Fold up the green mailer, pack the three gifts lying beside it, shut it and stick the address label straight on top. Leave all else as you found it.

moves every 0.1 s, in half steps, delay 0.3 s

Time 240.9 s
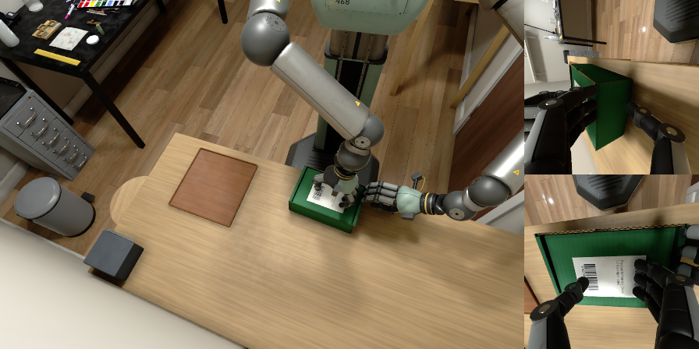C562 R534716345490599503591510459066t500457645i523541647m500541646r477539646e491606381 L565725342424555534550583476043t500531645i523471647m500471647r477471647e659639366

R465428528498500494500t500491501i500510500m500510500r500512500 L510486505498500492500t500510500i500497499m500496499r500494500
R438436550496502489500t500489500i500511500m500511500r500509499 L523470501496498493500t500512500i500491499m500490500r500488500
R419452569495500485500t500488500i500511500m500511500r500508499 L538454495496498493500t500512500i500484501m500484501r500484500
R412460575495500483500 L555444489495498489500t500512500i500482501m500483501r500484500
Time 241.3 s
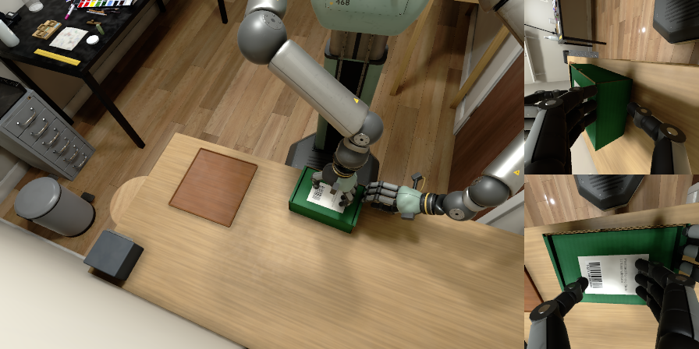C562 R531710346490600503591510459074t500454645i523545647m500545647r477548647e484599383 L565725341425556534551583477046t500535645i523471646m500471646r477470647e661637367

R410462574495500483500t500494500e365470579 L569440485494498487500t500513500i500483501m500484500r500486500
R412466573495500483500 L573442484496498487500t500513500i500486500m500486500r500487500
R413464573495500483500 L574444482496498489500t500510500i500490500m500490500r500491500
R412464573495500483500 L574442482495498489500
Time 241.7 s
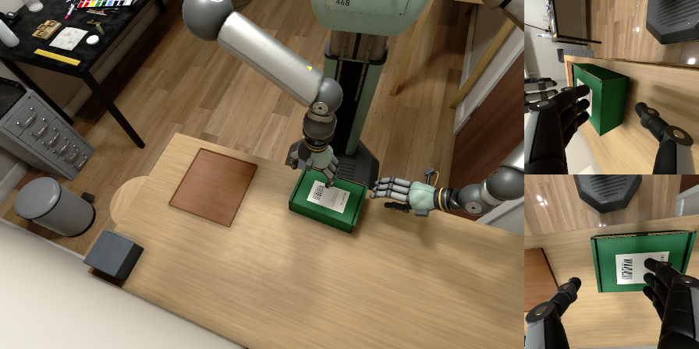C562 R514699360502600499591498459097t500443645i523557647m500557647r477557646e453592396 L575715339428563531557578475076t500548645i523455647m500454647r477453647e670629371

R426472560496500487500 L559454486495500491500
R462486533 L528476496498500494500
R490498509
R501502498500500500500
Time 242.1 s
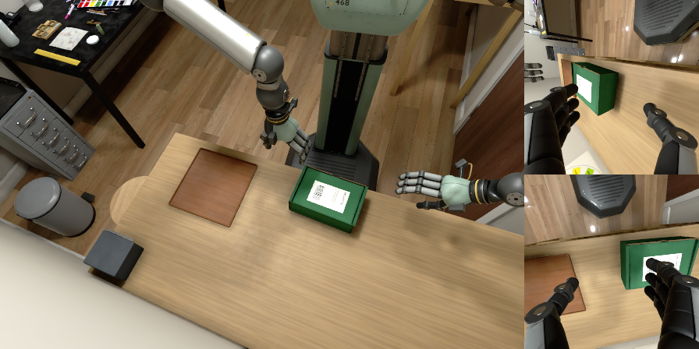C562 R496692375514599493590484459099t500441645i523557647m500558647r477558646e429590421 L591703335433569527564572473098t500558645i523443647m500443647r477443647e677620376

hold
hold
hold
hold
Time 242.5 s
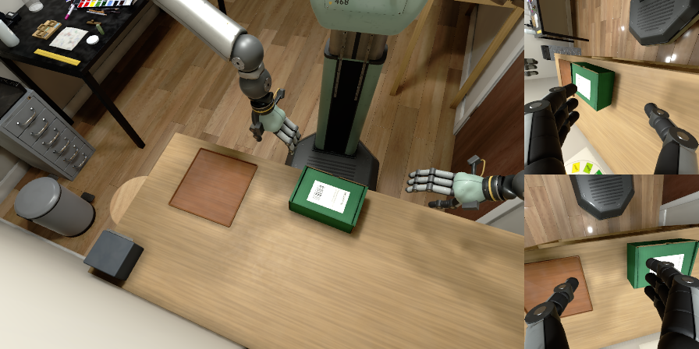C562 R493691377516598493590482459100t500441645i523557647m500558647r477558646e428591423 L593702335434571527565571473099t500559645i523443647m500443647r477443647e677620376

R497498505 L499498504
R497498505 L499498504
R497500505
hold
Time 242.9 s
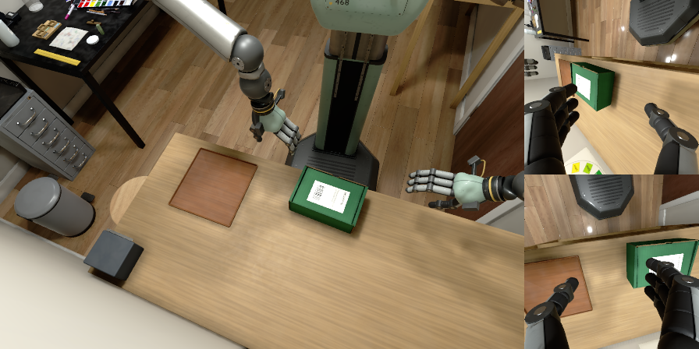C562 R493691377516598493590482459100t500441645i523557647m500558647r477558646e428591424 L593701335434571527565571473099t500559645i523443647m500443647r477443647e678620376

hold
hold
hold
hold
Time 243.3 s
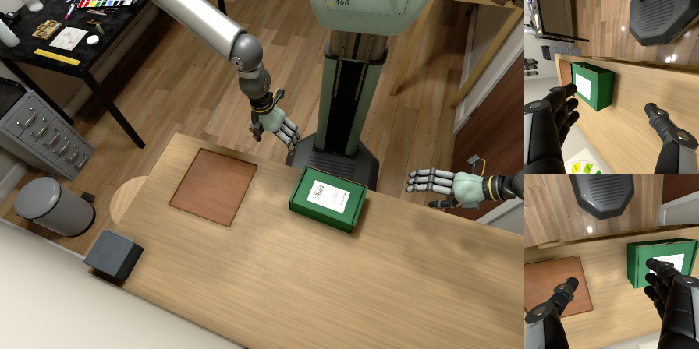C562 R493691378516598493590482459100t500441645i523557647m500558647r477558646e427591424 L593701335434571527565571473099t500559645i523443647m500443647r477443647e678620376

hold
hold
hold
hold
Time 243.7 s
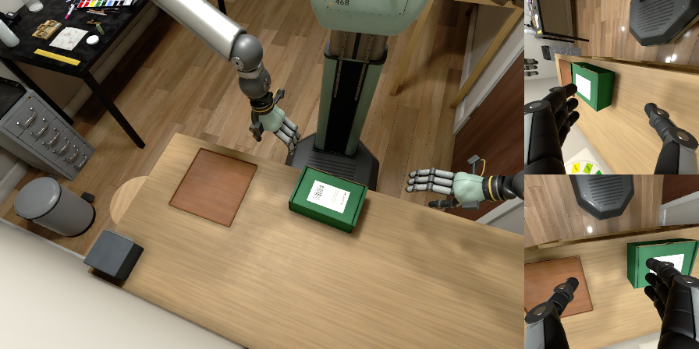C562 R493691378516598493590482459100t500441645i523557647m500558647r477558646e427591424 L593701335434571527565571473099t500559645i523443647m500443647r477443647e678620376

hold
hold
hold
hold
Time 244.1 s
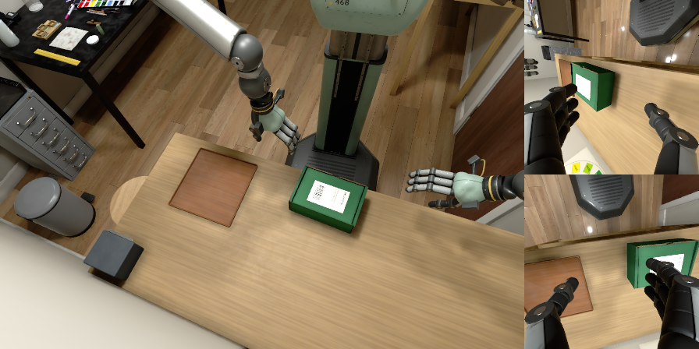C562 R493691378516598493590482459100t500441645i523557647m500558647r477558646e427591424 L593701335434571527565571473099t500559645i523443647m500443647r477443647e678620376

done
